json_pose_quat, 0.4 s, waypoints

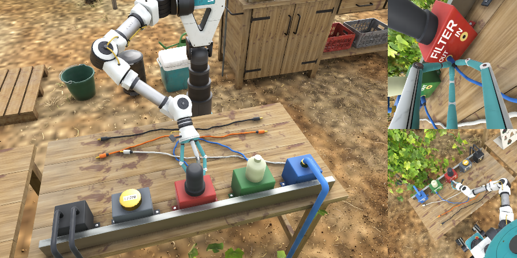R 746 -194 813, 78 7 -62, -62 -6 -79, 9, tips 0 -9 196, 13 8 199, -8 3 199. Base. Camera 1380 -362 1705, -70 16 -69, 24 97 -1
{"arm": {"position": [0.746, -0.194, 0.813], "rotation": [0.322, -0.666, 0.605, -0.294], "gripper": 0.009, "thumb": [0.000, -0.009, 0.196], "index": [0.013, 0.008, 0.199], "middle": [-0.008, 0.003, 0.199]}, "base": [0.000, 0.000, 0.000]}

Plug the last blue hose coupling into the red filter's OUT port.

{"arm": {"position": [0.743, -0.192, 0.817], "rotation": [0.326, -0.667, 0.602, -0.294], "gripper": 0.013, "thumb": [0.000, -0.011, 0.196], "index": [0.014, 0.009, 0.199], "middle": [-0.010, 0.004, 0.199]}}
